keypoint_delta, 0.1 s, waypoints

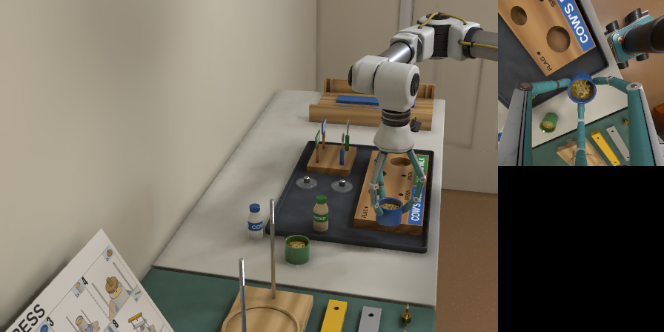R 291 728 1272, 0 100 0, 24 0 -97, 51, tips 0 -30 198, 29 16 199, -28 17 198. Base. Camera 836, -1 44 90, 100 3 0

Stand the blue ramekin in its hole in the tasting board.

R524503577503501484496500511t500518496i474486491m525485492 B500500500
